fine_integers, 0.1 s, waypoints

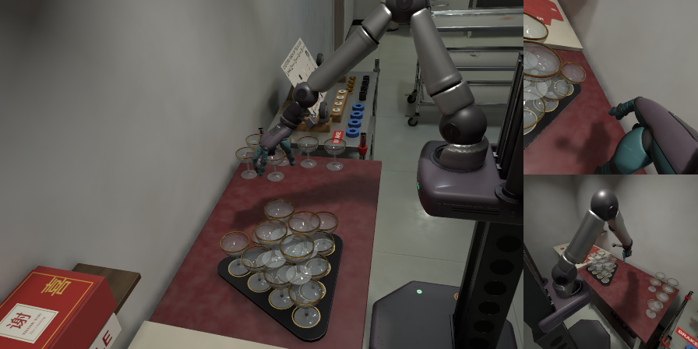R 573 40 234, 1 0 -100, 82 57 1, 94, tips 15 -8 124, 24 100 126, 6 102 125, -10 40 67, -21 39 60. Base. Camera 242 1113 960, 28 -78 -56, -96 -27 -9
57308,4039,23398,14551,27755,72,9371,1490,-797,12424,2388,9999,12614,580,10151,12541,-994,4025,6662,-2122,3916,5980,0,0,0

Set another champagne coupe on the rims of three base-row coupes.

60173,-5253,21003,14582,27817,31,9509,1488,-811,12464,2385,10231,12530,583,10067,12584,-984,4035,6606,-2087,3881,5958,35,-28,1
